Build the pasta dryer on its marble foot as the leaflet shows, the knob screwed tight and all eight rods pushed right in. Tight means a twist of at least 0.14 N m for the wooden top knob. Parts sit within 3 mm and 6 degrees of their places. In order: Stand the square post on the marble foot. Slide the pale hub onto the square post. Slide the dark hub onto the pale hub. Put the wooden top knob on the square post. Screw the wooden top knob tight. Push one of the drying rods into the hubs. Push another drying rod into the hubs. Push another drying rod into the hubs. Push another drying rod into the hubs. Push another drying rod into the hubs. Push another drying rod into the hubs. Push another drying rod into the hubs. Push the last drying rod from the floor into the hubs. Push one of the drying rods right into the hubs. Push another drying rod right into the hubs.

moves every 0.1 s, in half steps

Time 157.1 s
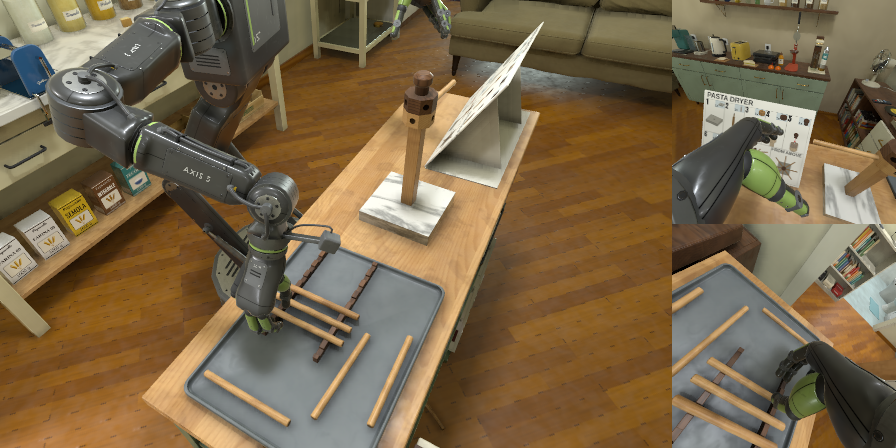C545 R470652349513597523452526416022t515528624i524565625m507565625r490540566l479539559e408572383 L544590494500576436400500499096t515512623i521394624m504394625r487393622l472396602e514526596

hold
R498496502
R498500502
R502512504
R507524508500500502500
R507532510
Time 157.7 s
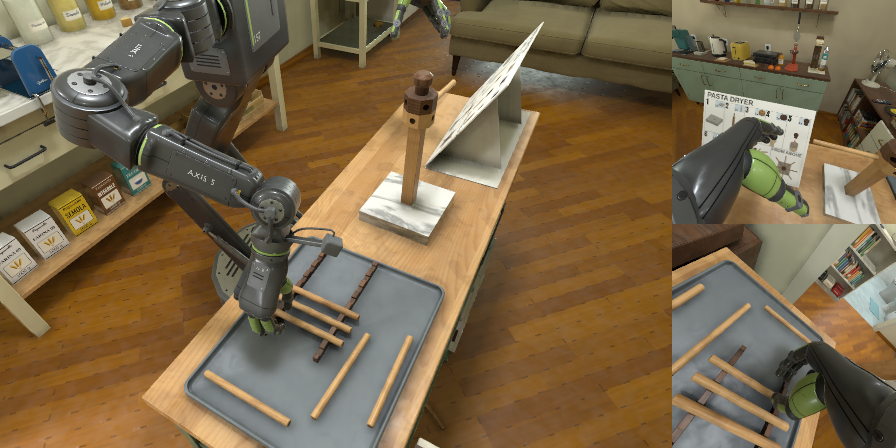C545 R471655349513597523452526416022t515528624i524565625m507565625r490540566l479539559e410572382 L544590494500576436400500499096t515512623i521394624m504394625r487393622l472396602e514526596

R503534510
R501524508
R500512506
hold
hold
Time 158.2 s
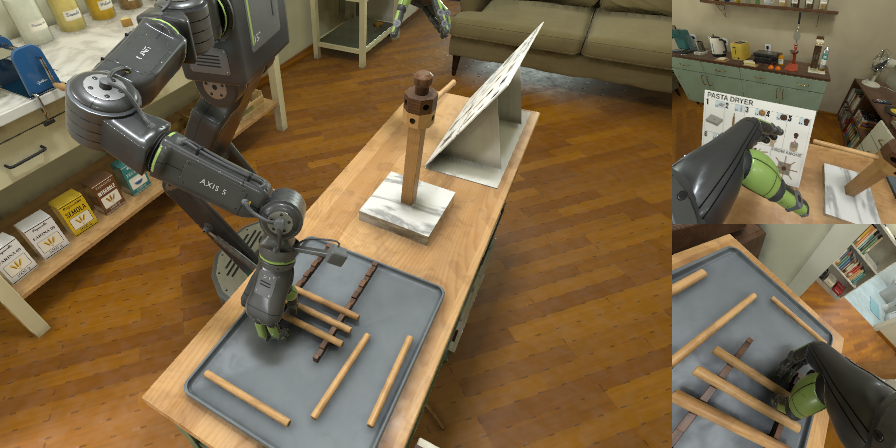C545 R472661350512597523452526416023t515528624i524565625m507565625r490540566l479539559e413573382 L544590494500576436400500499096t515512623i521394624m504394625r487393622l472396602e514526596

R498498502i500499500m500499500
Ri500495500m500495500
hold
Ri500495500m500495500
Ri500495500m499495500
Ri500495500m500495500
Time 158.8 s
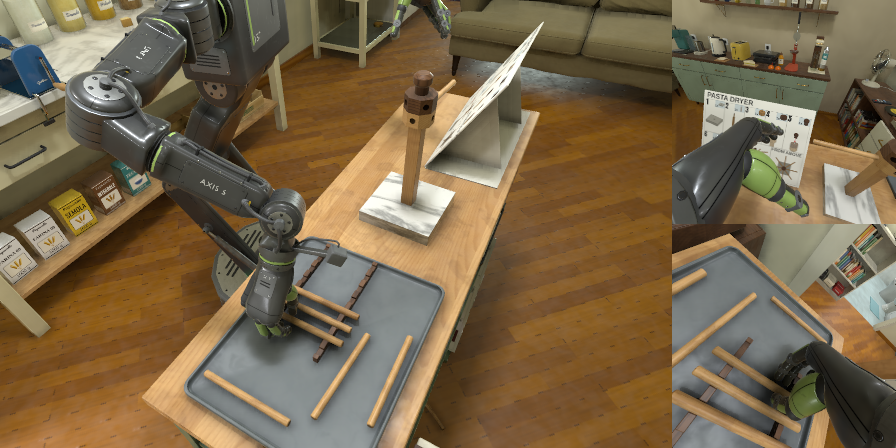C545 R472661350512597523452526416016t515527624i524558626m506558625r490540566l479539559e413573382 L544590494500576436400500499096t515512623i521394624m504394625r487393622l472396602e514526596

Ri500495500m500495500
Ri500494500m500495500
Ri499495500m500495500
Rt500506499i499499499m500499499
Rt501507499i499500499r500500497l500501498
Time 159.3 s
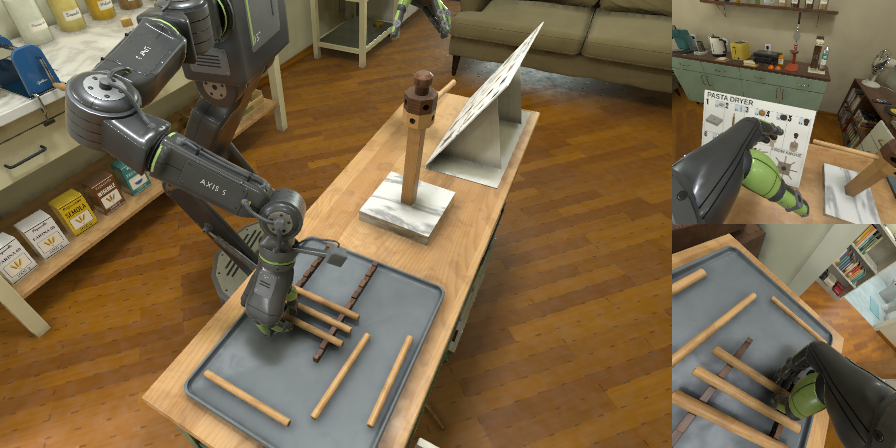C545 R472661350512597523452526416010t515528624i523552625m507553625r490540566l479539559e413573382 L544590494500576436400500499096t515512623i521394624m504394625r487393622l472396602e514526596

Rt501509499i500498499m499499499l501500497
Rr500500497l501500497
Rm500497499r500500497l500500498
Rt500506499r500501498l500501498
hold
Rt500507498i499498499r500501499
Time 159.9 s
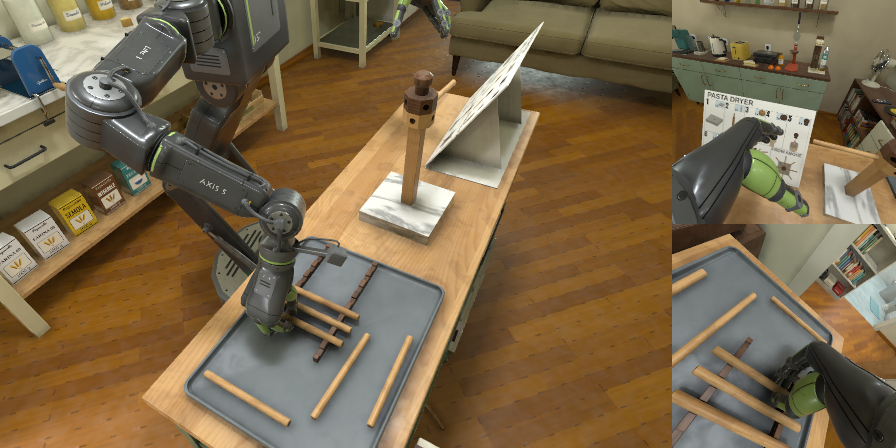C545 R472661350512597523452526416008t515529625i524552625m507552625r490541560l479540555e413573382 L544590494500576436400500499096t515512623i521394624m504394625r487393622l472396602e514526596

hold
R498496502t501510498i499497499r499501498l500500499
R498492502t501510498m499497499l500501498
R498484502r500501498
R500474502r500501498l500501498
R504462504
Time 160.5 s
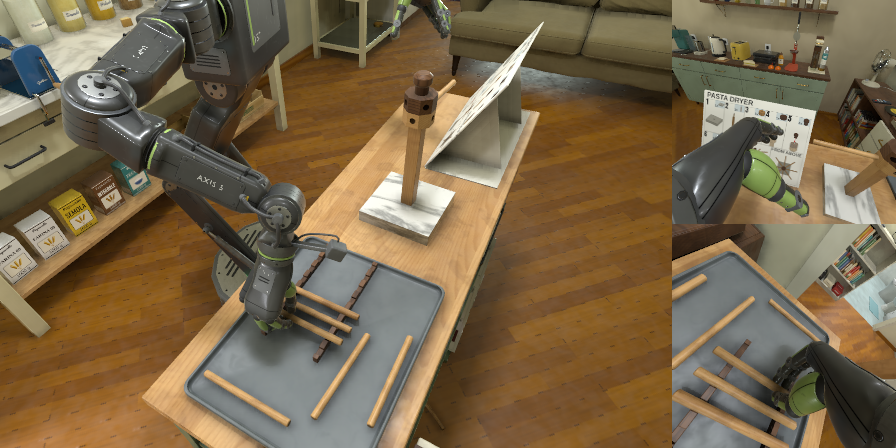C545 R472657350512597523452526416008t515530625i524553626m506553625r490542558l478542552e412573382 L544590494500577436400500499096t515512623i521394624m504394625r487393622l472396602e514526596

R509450507502500498500
R524446520508500495500
R545448533512500493500
R561452544513500491500
R572454551517500491500e542484497 Le502500498
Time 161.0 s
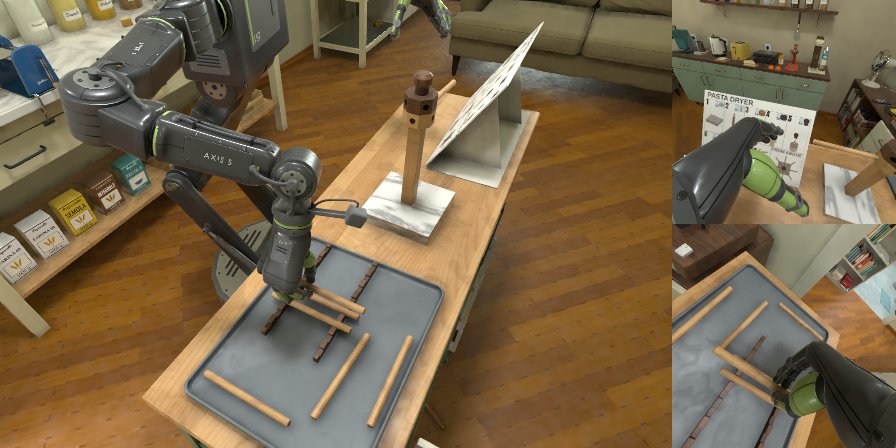C545 R484644358518593531453536419008t515530625i524553626m506553625r490542557l478542552e413571382 L544590494500576436400500499096t515512623i521394624m504394625r487393622l472396602e514526596

R578456554519500491500
R580456554519502489500
R576460557521502488500
R576458557521500488500t500508497m500496498r500500499
R578458556519500487500
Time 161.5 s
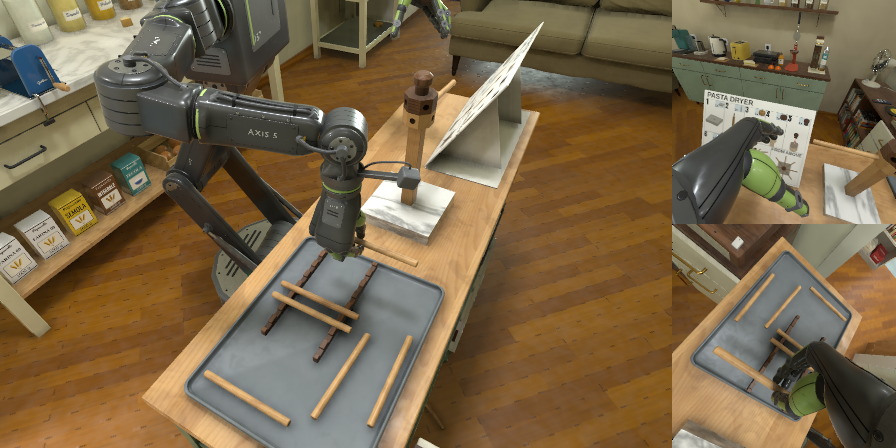C545 R506632374528583548458556428007t515530624i524553626m506553625r490542557l478542552e427567382 L544590494500576436400500499096t515512623i521394624m504394625r487393622l472396602e514526596

R578458556519502487500
R578458556519502489500e557488510
R578458556519500489500e557488512
R578456556519500489500e559486516
R578458556521500488500
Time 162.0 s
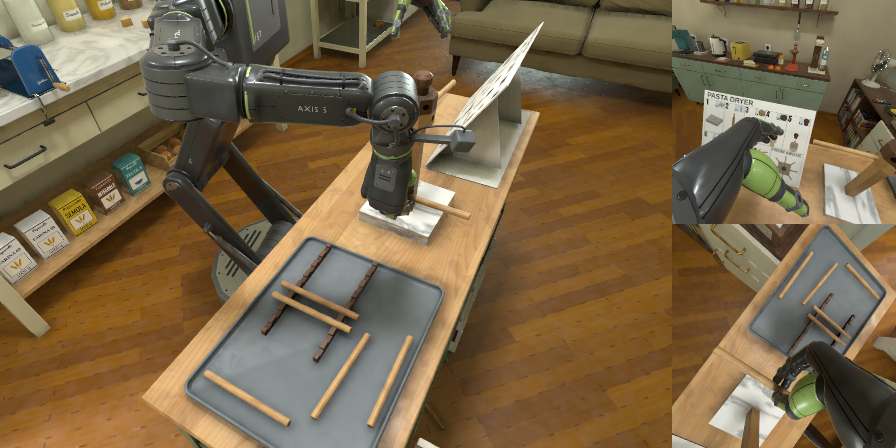C545 R527622387536570561464571440007t515530624i524553626m506553625r490542557l478542552e443564384 L544590494500576436400500499096t515512623i521394624m504394625r487393622l472396602e514526596

R576458557519502487500
R576458557519502487500
R578458556519500489500
R578460556519500489500
R570462557519502489500
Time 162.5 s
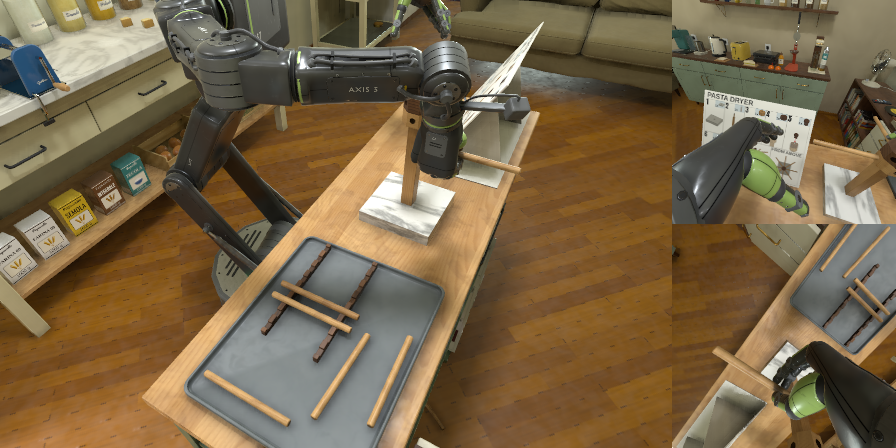C545 R552609404544552574473586456007t515530624i524553626m506553625r490542557l478542552e460564391 L544590494500577436400500499096t515512623i521394624m504394625r487393622l472396602e514526596

R558464554517502489500t499508498
R535470546511502491500
R507482538508500493500
R488490527e487494493
R481496515
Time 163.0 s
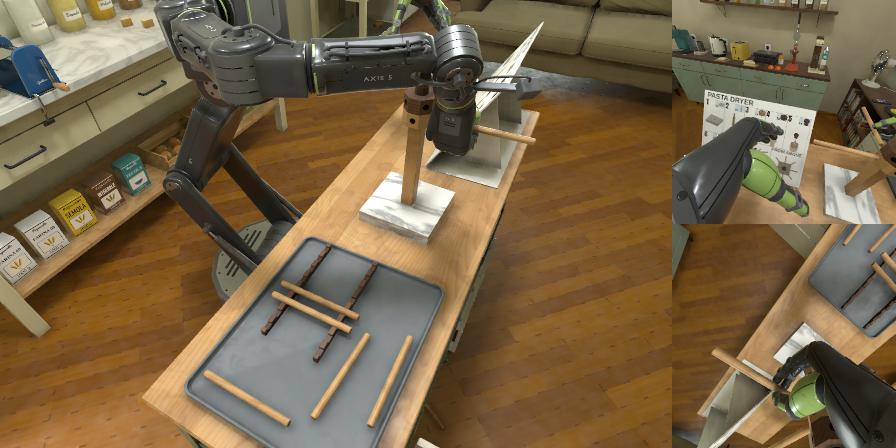C545 R557604414547543577478590463007t514530624i524553626m506553625r490542557l478542552e464564393 L544590494500576436400500499096t515512623i521394624m504394625r487393622l472396602e514526597

R487496509
hold
hold
hold
R496496502
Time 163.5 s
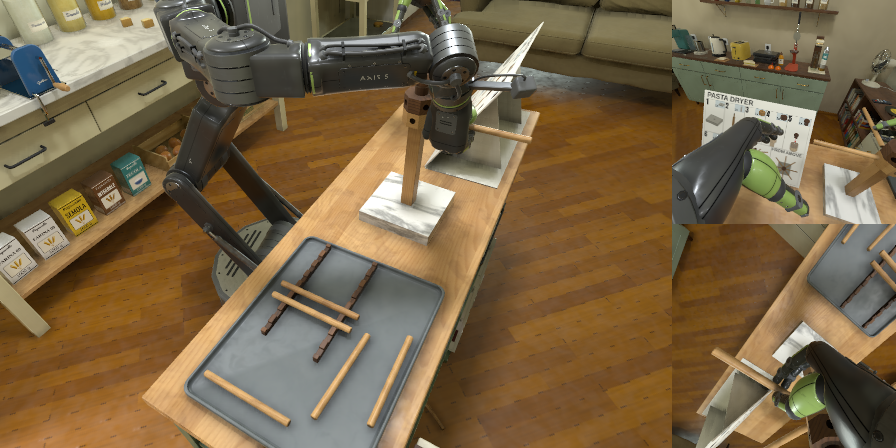C545 R557604415547543577478590463007t514530624i524553626m506553625r490542557l478542552e463563393 L544590494500576436400500499096t515512623i521394624m504394625r487393622l472396602e514526596

R492498501502502502500
R488498501502504504500
R486500503502504504500
R486498503502504504500
hold
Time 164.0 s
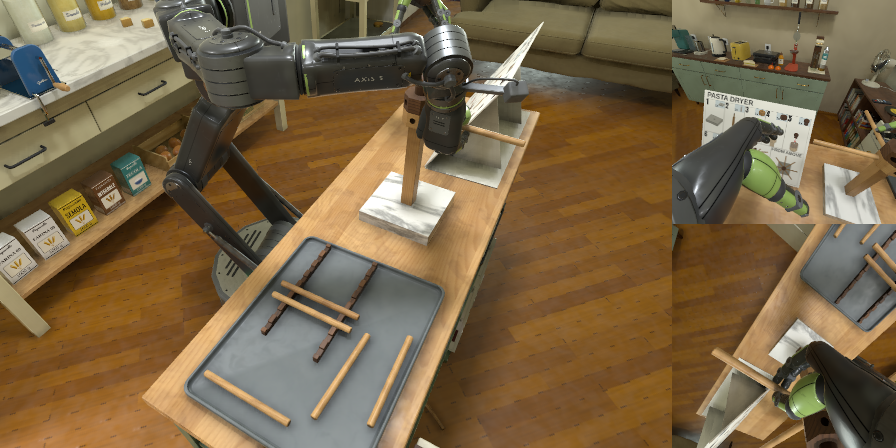C545 R554604415548542577474591466007t514530624i524553626m506553625r490542557l478542552e461563391 L544590494500576436400500499096t515512623i521394624m504394625r487393622l472396602e514526596

R496498502
hold
Rt501508498
R498498502500502500500
R496498502
hold
R494498502
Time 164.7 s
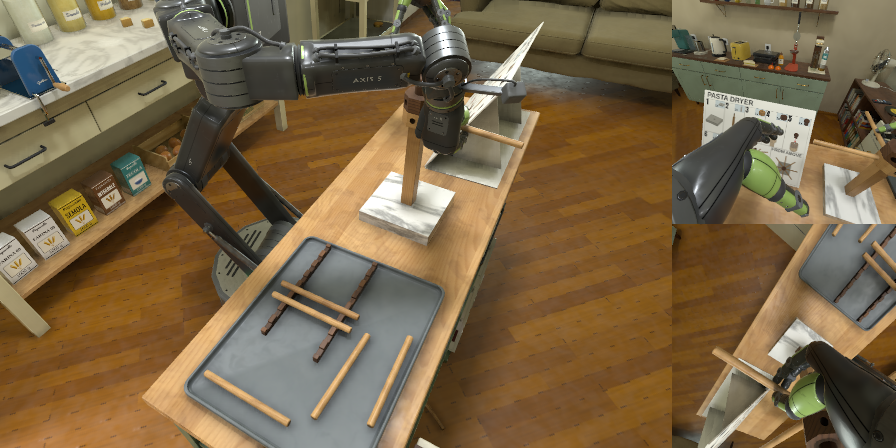C545 R554604415549542576474591467007t515530624i524553626m506553625r490542557l478542552e460563391 L544590494500576436400500499096t515512623i521394624m504394625r487393622l472396602e514526596

R494498502
R494496504
R492496505
R492496505
R494498504
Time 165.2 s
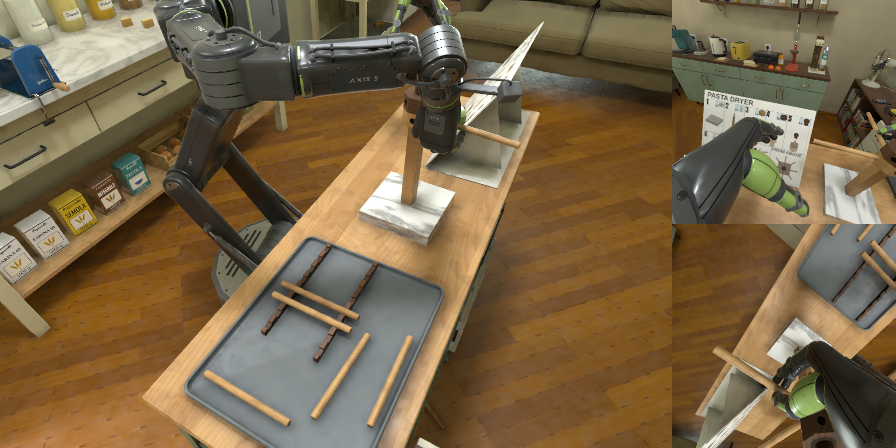C545 R552604415549542576474591467007t515530624i524553626m506553625r490542557l478542552e459563390 L544590494500576436400500499096t515512623i521394624m504394625r487393622l472396602e514526596

R494498504
R494498504
hold
R496496504
hold
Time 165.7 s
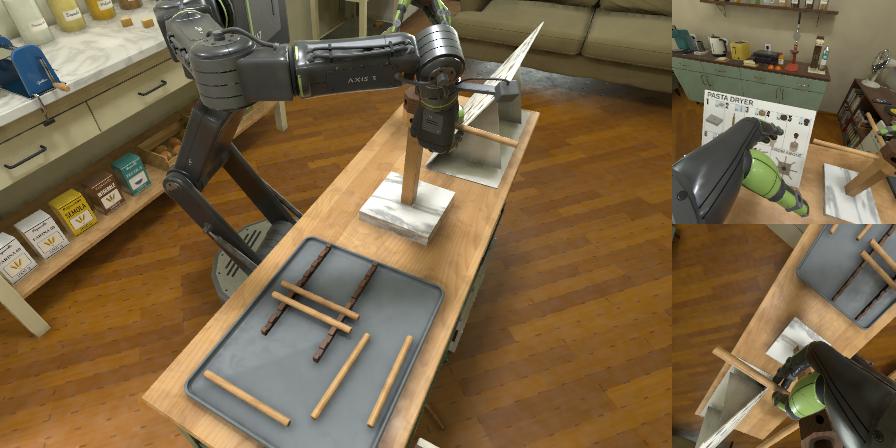C545 R552604416549542576474591467007t515530624i524553626m506553625r490542557l478542552e458564390 L544590494500576436400500499096t515512623i521394624m504394625r487393622l472396602e514526596

R494498504
hold
hold
R496498504
R494498504
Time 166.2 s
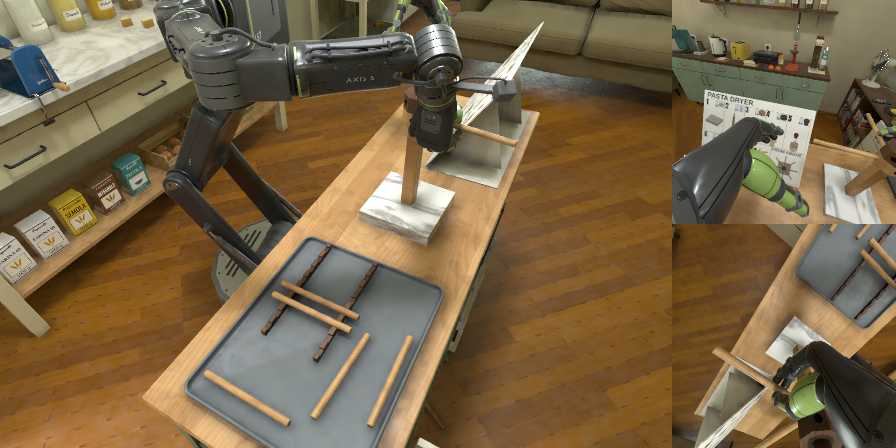C545 R551604417549542576474591467007t515530624i524553626m506553625r490542557l478542552e457564390 L544590494500576436400500499096t515512623i521394624m504394625r487393622l472396602e514526596

hold
R494496502
R494496504
hold
R494498504
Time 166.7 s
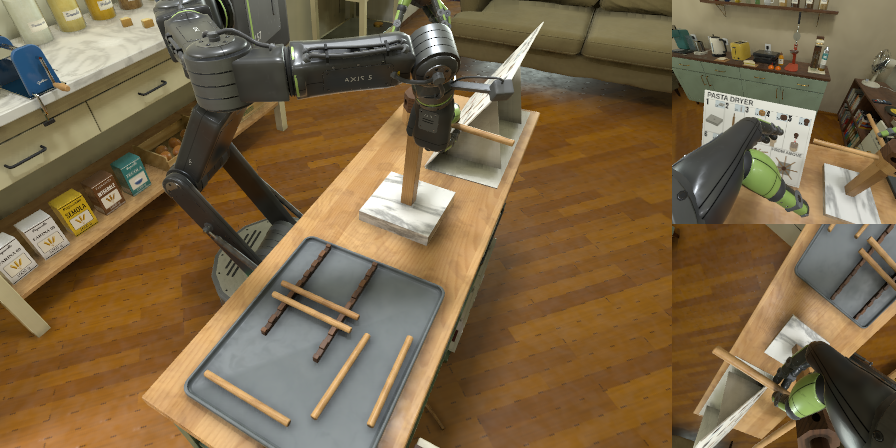C545 R550604417549542576474591467007t515530624i524553626m506553625r490542557l478542552e457564389 L544590494500576436400500499096t515512623i521394624m504394625r487393622l472396602e514526596

R492498507
R492496507
R492496505
R492498505
R492498505
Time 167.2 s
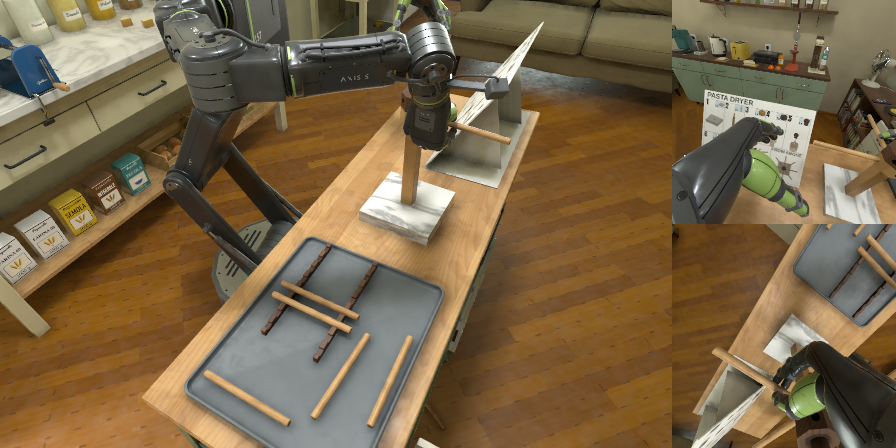C545 R549604418549542576474591467007t515530624i524553626m506553625r490542557l478542552e455564389 L544590494500576436400500499096t515512623i521394624m504394625r487393622l472396602e514526596

R492498505
R498498502
hold
hold
hold
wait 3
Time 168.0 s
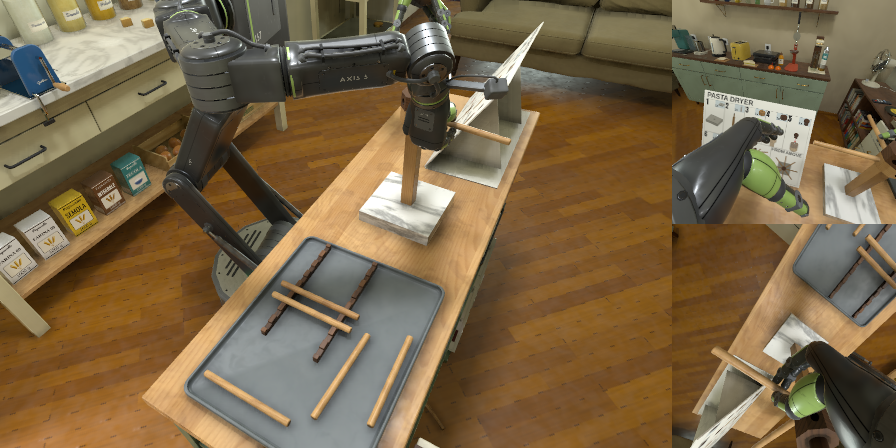C545 R549604418549542576474591467007t515530624i524553626m506553625r490542557l478542552e455564389 L544590494500576436400500499096t515512623i521394624m504394625r487393622l472396602e514526596

R496498504
R494498504t499508498
R494498504
R492498507
R492498507
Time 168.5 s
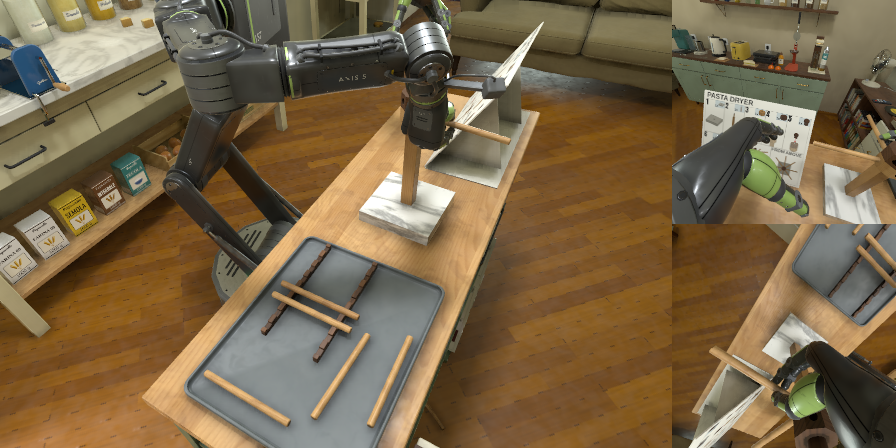C545 R548604418549542576474591467007t515530624i524552625m506552625r490542557l478542552e454564388 L544590494500576436400500499096t515512623i521394624m504394625r487393622l472396602e514526596

R492498507
hold
R496498504t501504499
R496498504500502500500r500500501
R494498504
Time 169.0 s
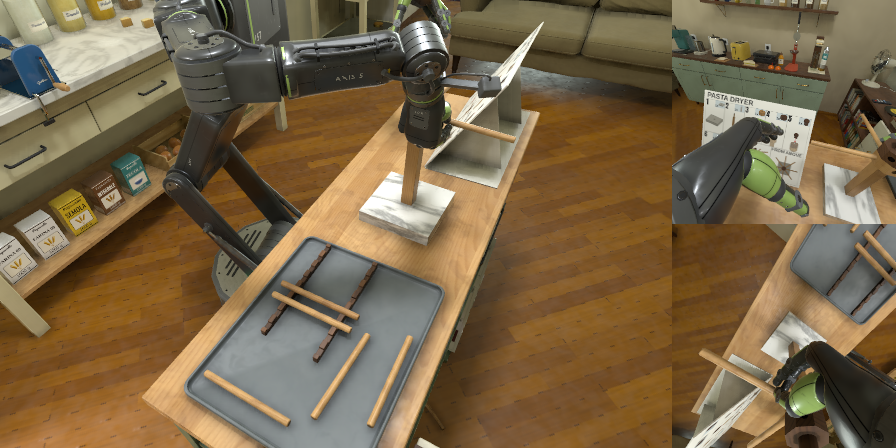C545 R547604419549542576473591467000t515536623i523549624m506549623r490542557l478542552e453564388 L544590494500576436400500499096t515512623i521394624m504394625r487393622l472396602e514526596

hold
Rl501499501
R498496502
R496494496t500500501i500503500m500503501r500499502l501500501
R491492491t500495501i501510501m500510502l500500503
R482488479t499492502i501514501m500515502r500499506l500499503
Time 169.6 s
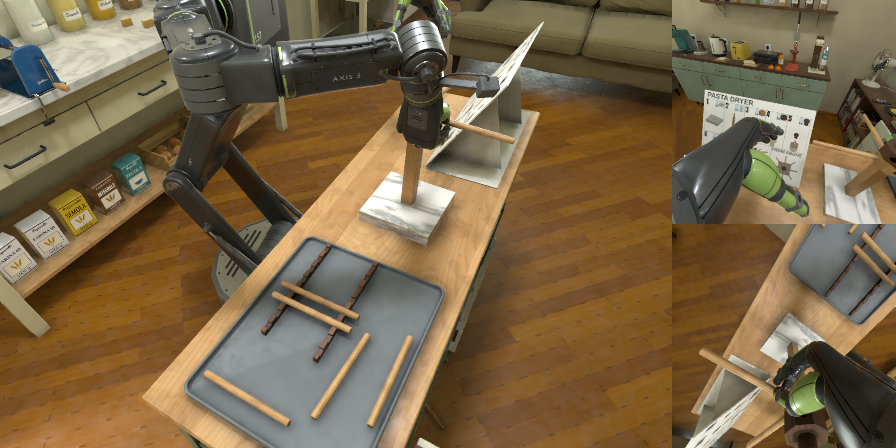C545 R546603418550542576473591467002t516536623i523553624m506553624r490541559l479541553e452564387 L544590494500576436400500499096t515512623i521394624m504394625r487393622l472396602e514526596

R476486470498500500500t499492501i500513501m500513501r500500504l501497504
R465496456492498505500r500500504l501498503
R456508447486498507500t500498500i500503500l500499503
R449524440483498509500r500500502
R445536434479498512500
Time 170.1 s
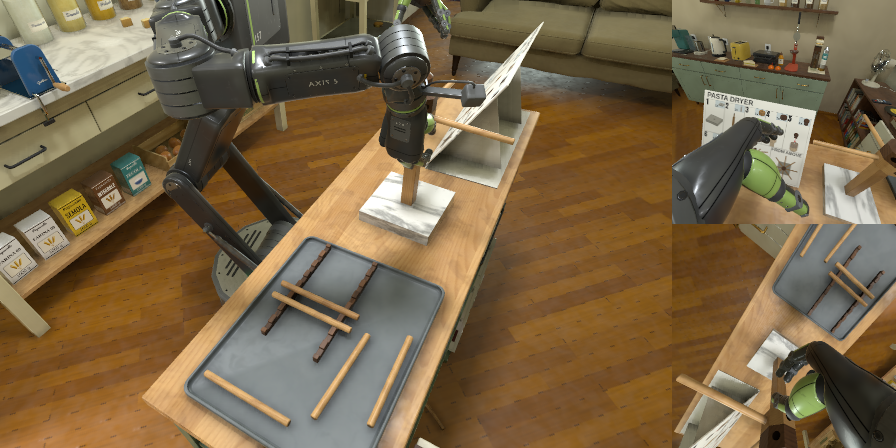C545 R535605405546551572469586459022t515528624i524565625m506565625r490541565l479538559e444564385 L544590494500576436400500499096t515512623i521394624m504394625r487393622l472396602e514526596

R441544432475498514500r500499501l500501501
R441544434475496514500r500499501e467502492
R441544434475496514500e473498494
R441542432475496512500
R441544434475498514500
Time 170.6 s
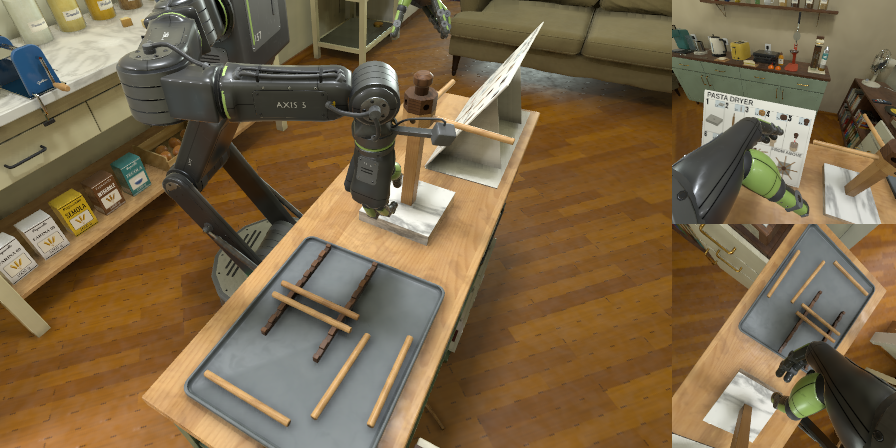C545 R519619385537572559461570440022t515528624i524565625m506566625r490540566l478539560e435565383 L544590494500577436400500499096t515512623i521394624m504394625r487393622l472396602e514526596

R441544434475498514500
R441544434475496514500
R441544434475496514500
R441544434475498512500
R441544434475498512500
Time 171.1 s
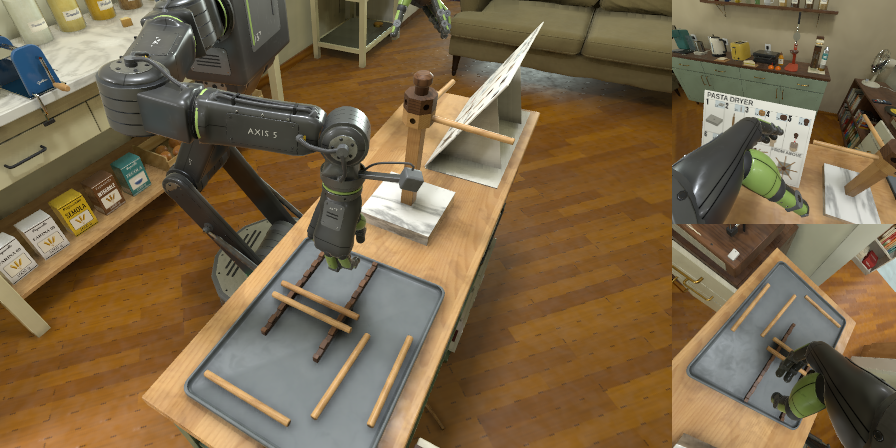C545 R502633365525588542455548425022t515528624i524565625m506566625r490540566l478539560e427568382 L544590494500576436400500499096t515512623i521394624m504394625r487393622l472396602e514526596

R443546436475498514500
R445546438477498514500
R452548449481498509500e492508499
R463550463484498507500e498504498
R478540478490498505500
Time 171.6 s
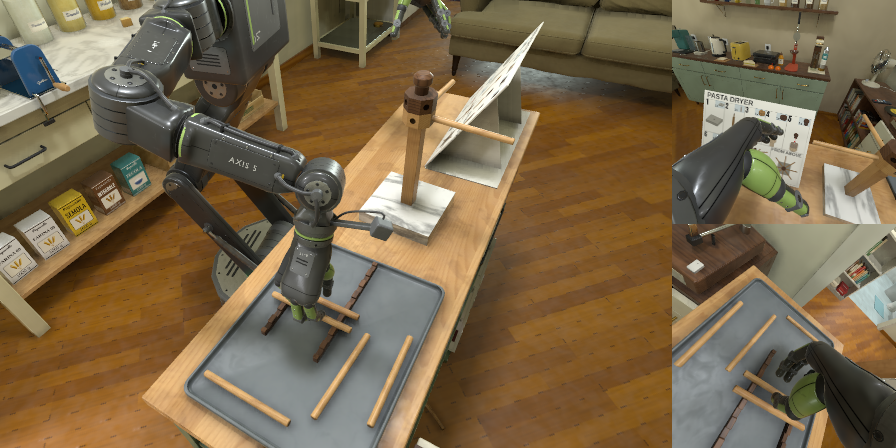C545 R488648349514596525452528417022t515528624i524565625m506566625r490540566l478539560e424570381 L544590494500576436400500499096t515512623i521394624m504394625r487393622l472396602e514526596

R491528493494500502500
R496512500
R498502502
hold
hold
R503510508
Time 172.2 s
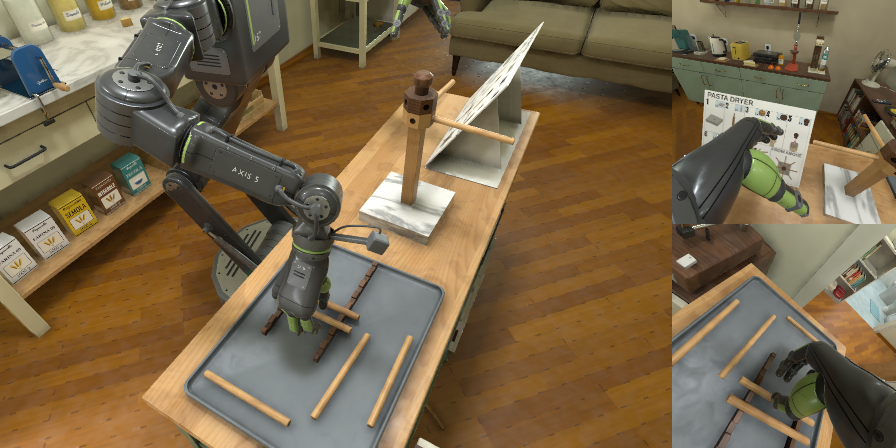C545 R487652348513597522452526416022t515528624i524565625m506566625r490540566l478539560e425571381 L544590494500576436400500499096t515512623i521394624m504394625r487393622l472396602e514526597

R505524512
R503532514
R503532514
R503524510
R500514506
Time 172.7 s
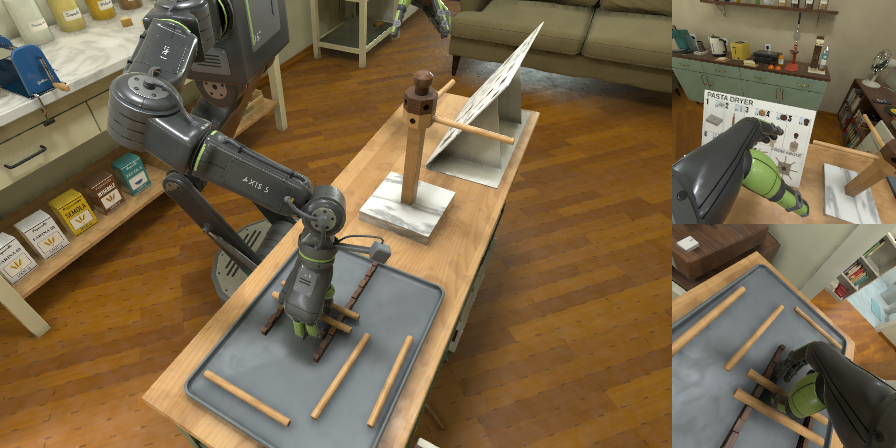C545 R488660350513597522452526416022t515528624i524565625m506566625r490540566l478539560e428574382 L544590494500576436400500499096t515512623i521394624m504394625r487393622l472396602e514526596

hold
R498498502
hold
hold
Rt500505500i500495500m500495500
hold
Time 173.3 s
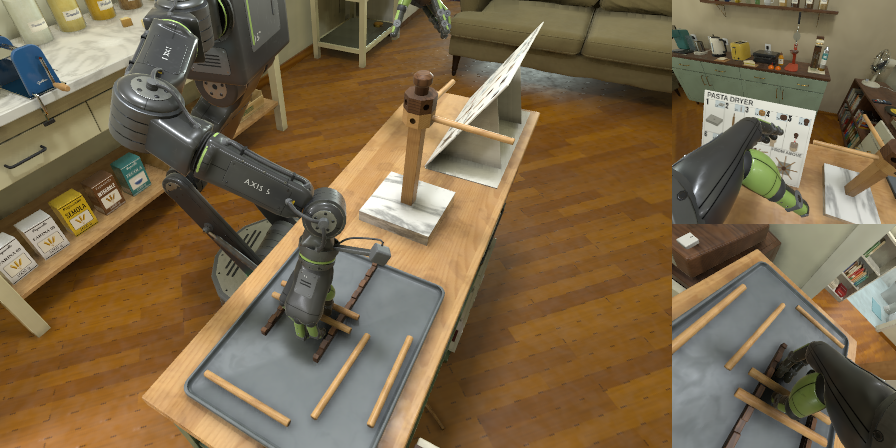C545 R488661350513597522452526416021t515529624i524564625m506565625r490540566l478539560e428574382 L544590494500576436400500499096t515512623i521394624m504394625r487393622l472396602e514526596

Rt500499500i500495500m500495500
Rt500499500i500495500m500495500
Ri500495500m500495500
Ri500495500m500495500
Ri500495500m500495500
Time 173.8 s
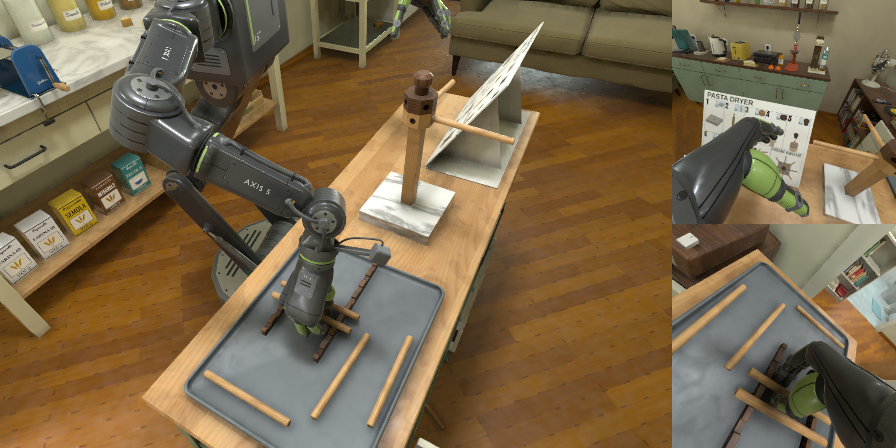C545 R488661350513597522452526416013t515528625i524555626m506555626r490540566l478539560e428574382 L544590494500577436400500499096t515512623i521394624m504394625r487393622l472396602e514526596

Ri500495500m500495500
Rt501505499i499499499m500499499
Rt501508498i499499498m500500498r500500498l501500498
Ri499500499r500500497
Rt500508499i500497500m500497499l501500497
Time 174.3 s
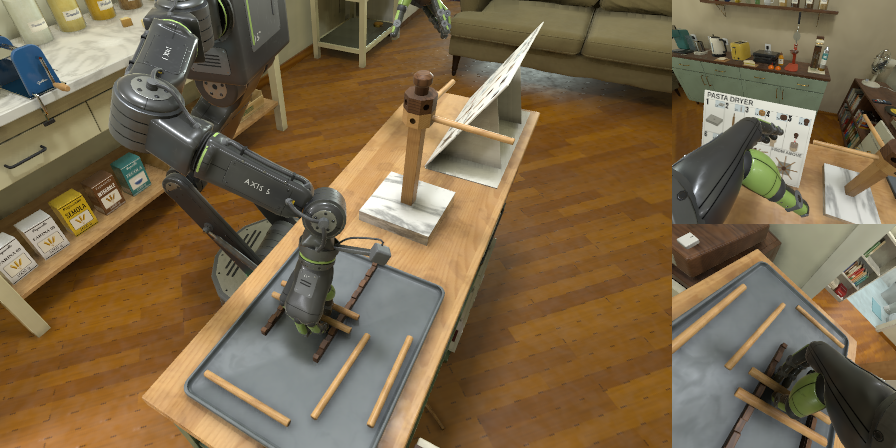C545 R488661350513597522452526416009t515530624i523554625m506554624r490540564l479539558e428574382 L544590494500576436400500499096t515512623i521394624m504394625r487393622l472396602e514526596

Rt500507499i500497500r500500497
Rl500500498
Rr500501498l500501498
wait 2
R498494502t500509498i499496499m500497499r499501498l500500499
R498490502t501510497i499496498l500500498
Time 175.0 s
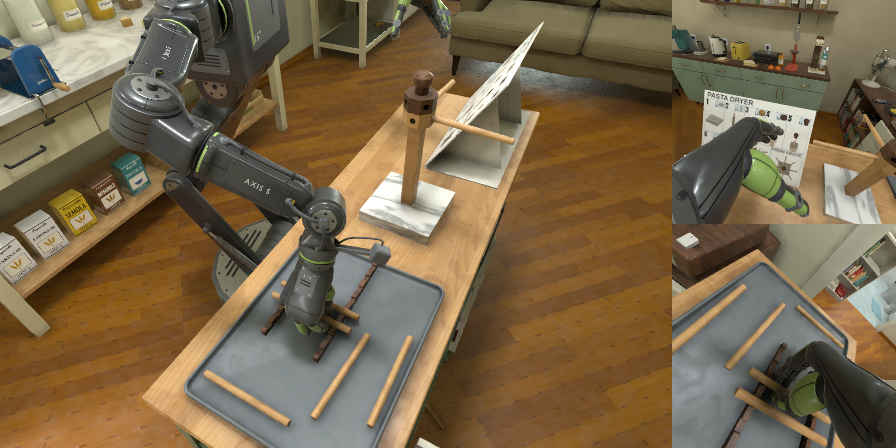C545 R488661350513597522452526416008t515530625i524553626m506554625r490541560l479540555e428574382 L544590494500576436400500499096t515512623i521394624m504394625r487393622l472396602e514526596

R500482502m500496498r500501497
R500474502t500509498r500501498l500501498
R500462506502498498500
R501452514504500498500
R504448530508500495500
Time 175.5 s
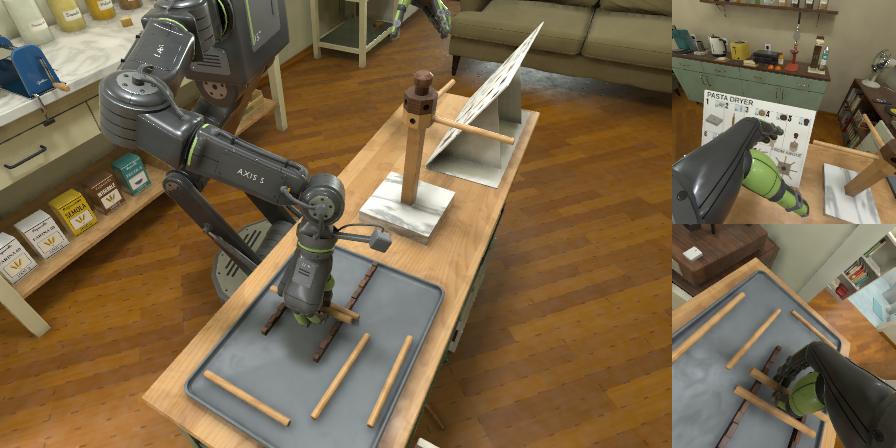C545 R488653351514596523452527416008t515531625i524553625m507554625r490542558l478541552e425572381 L544590494500576436400500499096t515512623i521394624m504394625r487393622l472396602e514526596

R508448550512500493500
R513450567515502491500
R516454581517502491500
R514456587519502489500t501509498i499496499m499495498r500501499
R515454589521502488500
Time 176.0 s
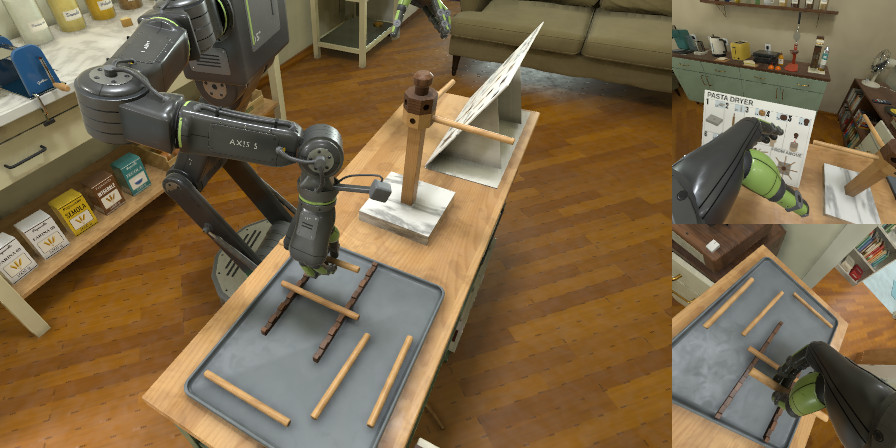C545 R493640370523590536455543422008t515531625i524554625m507554625r490542557l478541552e419570381 L544590494500576436400500499096t515512623i521394624m504394625r487393622l472396602e514526597

R515454589521502488500e490488501 Le502502498
R517456589521500488500
R517456589523500486500
R517456589523502486500
R517456589521502488500
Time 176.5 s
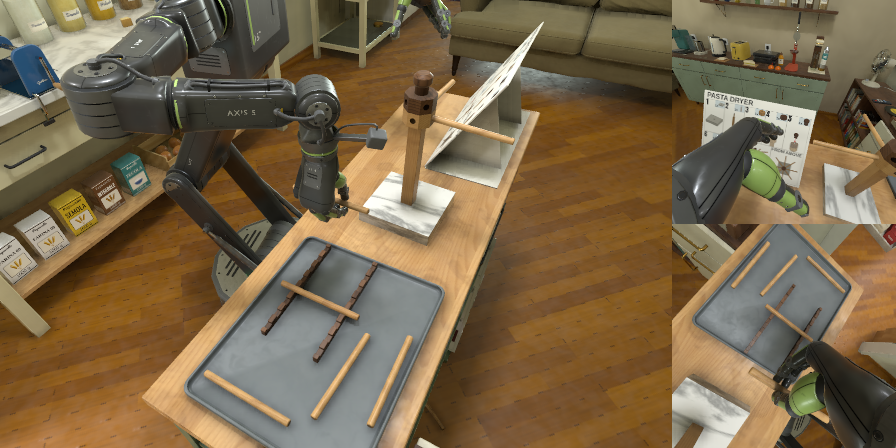C545 R498628395534578553460563433008t515531625i524554626m506554626r490543557l478541552e416568382 L544590494500576436400500499096t515512623i521394624m504394625r487393622l472396602e514526596

R517458589521502488500
R517456591521502488500
R517456589521500488500
R517456589521500486500
R517458589521502486500e514488501
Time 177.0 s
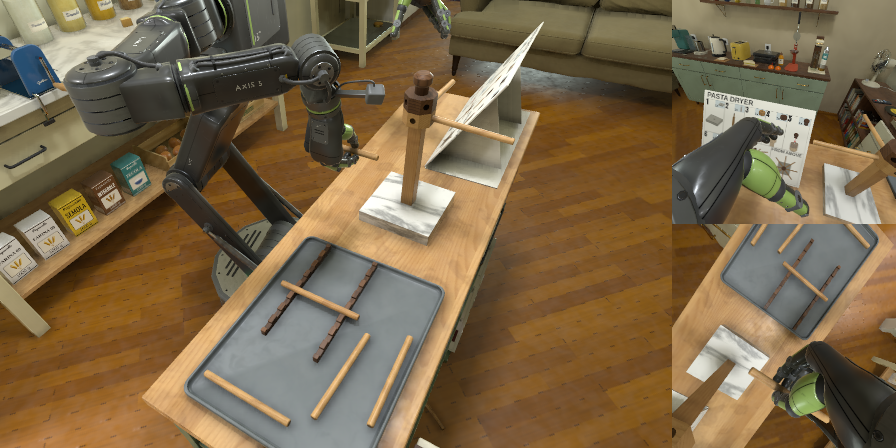C545 R504616420542562566468578447008t515531625i524554626m506554626r490543557l478541552e419567382 L544590494500576436400500499096t515512623i521394624m504394625r487393622l472396602e514526596

R515458589521502488500
R516458587521502488500
R520462575519500489500
R522468559515500491500
R524478532512500493500
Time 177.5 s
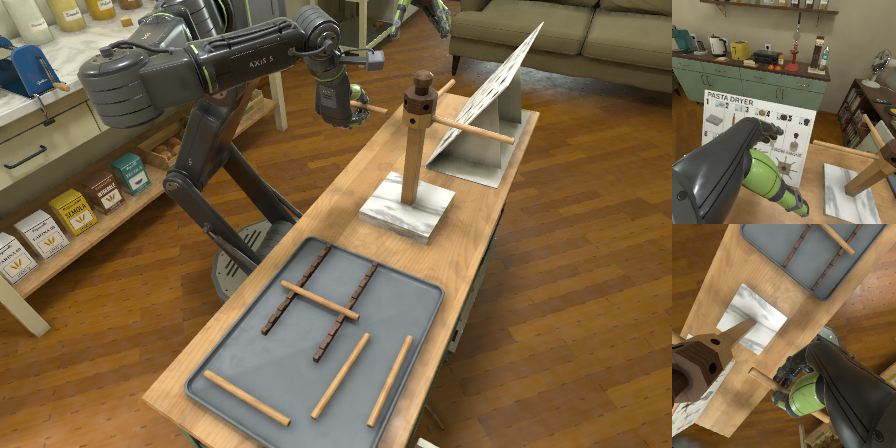C545 R510605441549545575476589462008t515531625i524554626m506554626r490543557l478541552e425564382 L544590494500576436400500499096t515512623i521394624m504394625r487393622l472396602e514526596

R527488510
R522494498504500498500
R514496495
R506498496
hold
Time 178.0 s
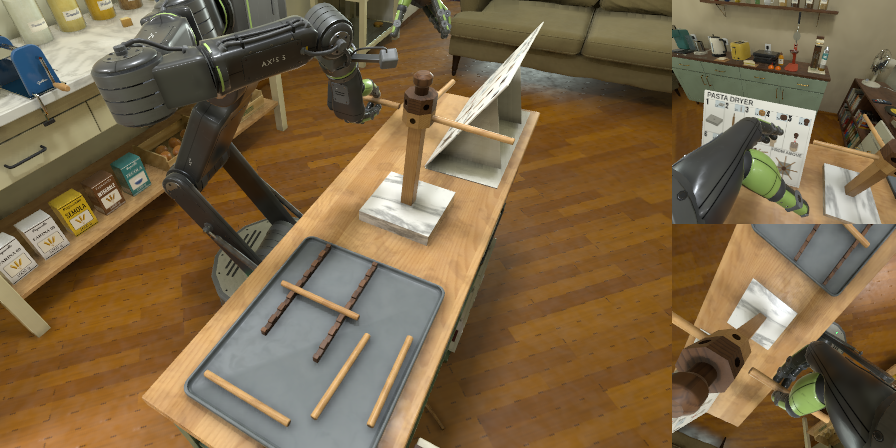C545 R515603441550542576477591465008t515531625i524554626m506554626r490543557l478541552e429564382 L544590494500576436400500499096t515512623i521394624m504394625r487393622l472396602e514526596

hold
hold
hold
R502498498500498502500
R506500494500496502500
R508502493502494502500
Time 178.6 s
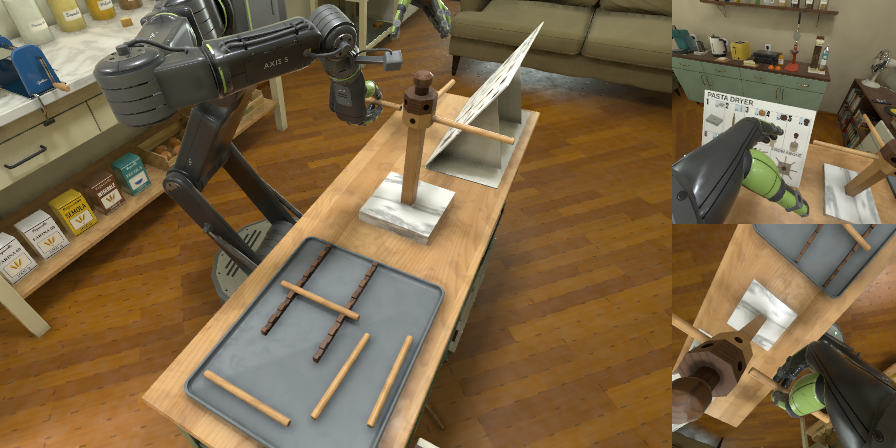C545 R516604440548542577477591465008t515531625i524554626m506554626r490543557l478541552e429564382 L544590494500576436400500499096t515512623i521394624m504394625r487393622l472396602e514526596

R506500494502494504500
hold
hold
R498498502
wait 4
R500498502500498500500
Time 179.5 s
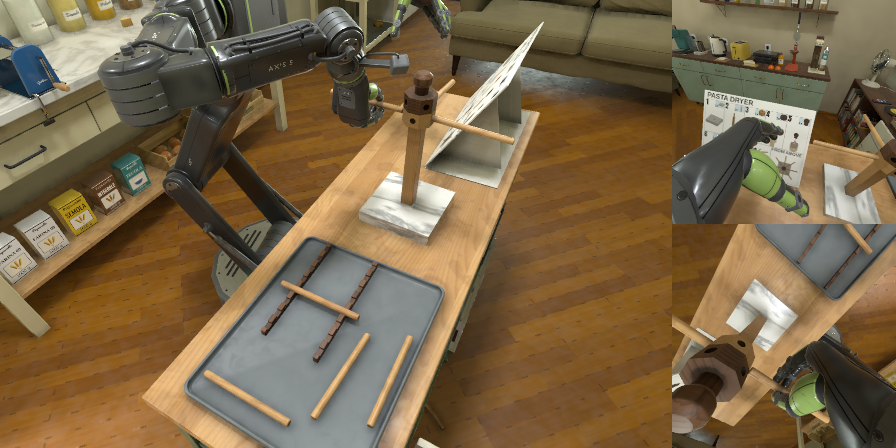C545 R517604439546542579476591465008t515531625i524554626m506554626r490543557l478541552e431564382 L544590494500576436400500499096t515512623i521394624m504394625r487393622l472396602e514526596

hold
R502498500
R502498500
R502498500
R502498500
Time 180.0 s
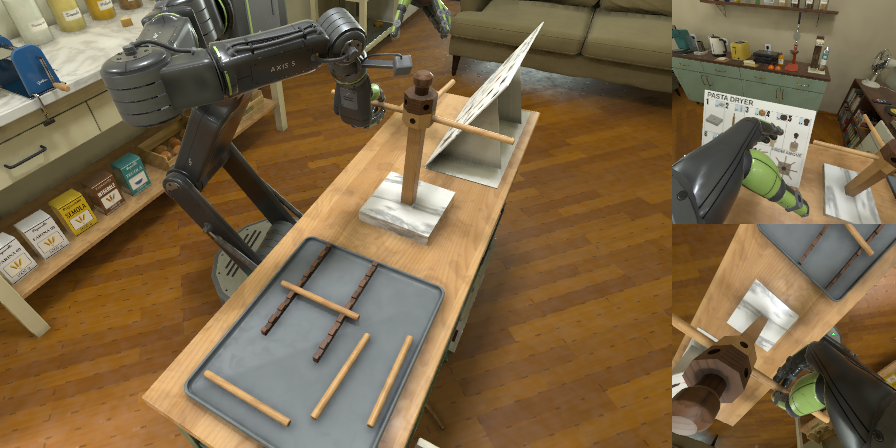C545 R517604439545542579477591465008t515531625i524554626m506554626r490543557l478541552e431564382 L544590494500576436400500499096t515512623i521394624m504394625r487393622l472396602e514526596

R504498500
hold
R502498500
hold
R500498500
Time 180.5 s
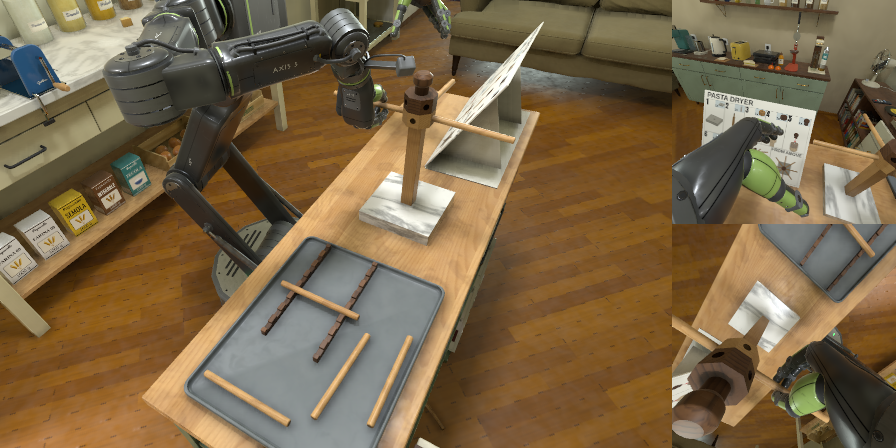C545 R518604438545542579477591465008t515531625i524554626m506554626r490543557l478541552e432564382 L544590494500576436400500499096t515512623i521394624m504394625r487393622l472396602e514526596

R500498500
R502498500
hold
R500496502
R500496500
